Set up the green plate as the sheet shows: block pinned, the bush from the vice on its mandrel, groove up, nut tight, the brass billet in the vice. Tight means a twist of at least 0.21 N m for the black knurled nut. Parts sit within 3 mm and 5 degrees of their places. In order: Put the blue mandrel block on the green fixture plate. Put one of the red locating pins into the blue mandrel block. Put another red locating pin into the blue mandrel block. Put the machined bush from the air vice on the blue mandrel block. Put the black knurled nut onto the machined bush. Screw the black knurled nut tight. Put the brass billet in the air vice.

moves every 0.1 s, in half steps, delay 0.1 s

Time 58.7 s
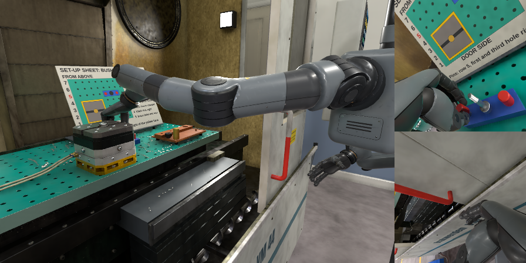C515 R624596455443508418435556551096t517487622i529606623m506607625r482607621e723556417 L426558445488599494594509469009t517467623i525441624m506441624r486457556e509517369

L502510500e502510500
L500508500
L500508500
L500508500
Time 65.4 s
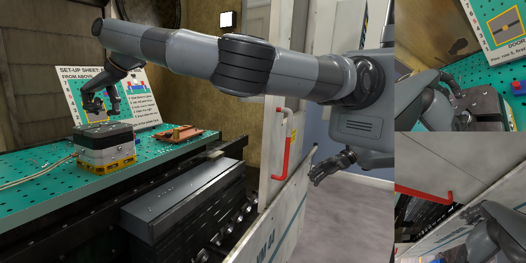C515 R624596455444508418435556551096t517487622i529606623m506607625r482607621e723556418 L430534411497600499599503487016t518477607i526432608m506456574r487460565e518499346

L499514494
hold
L500500500
hold
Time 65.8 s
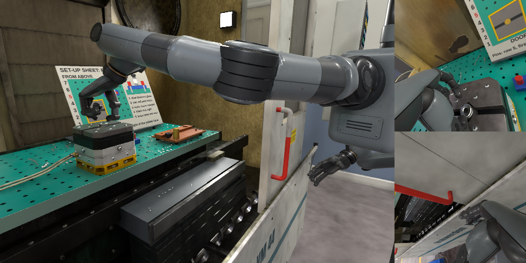C515 R623596455443508418435556551096t517487622i529606623m506607625r482607621e723556417 L430537409497600499599503487018t517478607i526430609m506456575r487460567e519502344

L502502500
L502510502
L503516504500500498500
L502518502
L500514502
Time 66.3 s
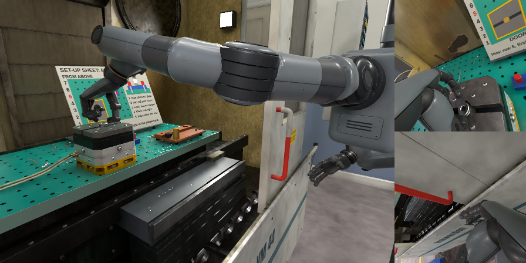C515 R624596455443508418435556551096t517487622i529606623m506607625r482607621e723556417 L430539409498600499599502487018t517478607i526430609m506456575r487460567e519502344

L500512500
L500508500
L500508500
hold
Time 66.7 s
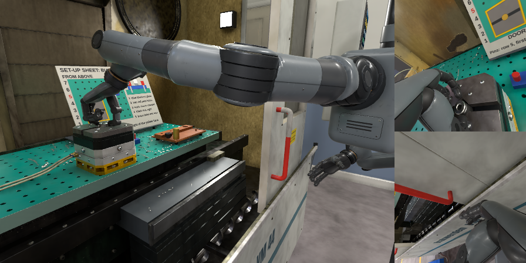C515 R624596455443508418435556551096t517487622i529606623m506607625r482607621e723556417 L431541409498600499599502487018t517478607i526430609m506456575r487460567e519503344

Lt500501501
hold
Lt500498501i500503500
Lt500496501i499505500
hold
Lt500496501i499505500
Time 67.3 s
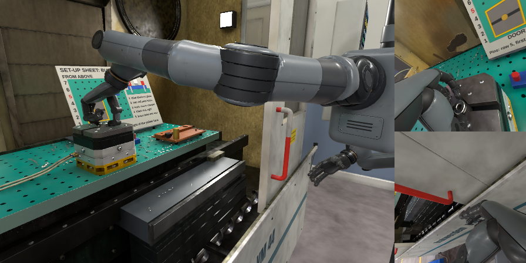C515 R624596455443508418435556551096t517487622i529606623m506607625r482607621e723556417 L431541409498600499599502487016t517477607i526433609m506456575r487460567e519503344

Li499505500
Li500505500
L498508498t501501500i500501500
Lt501498499i500502498m500500499r500500499
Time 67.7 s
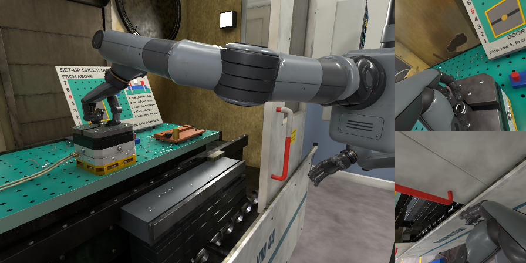C515 R624596455443508418435556551096t517487622i529606623m506607625r482607621e723556417 L431541410498600499599502487010t517474607i525437609m506456575r487460567e519503344

Lt501495499i500505497m500500497r500500497
Lt501494499i500506497
Lm500500497r500500497
L498498498t501494498i500509496m500500497r500500497
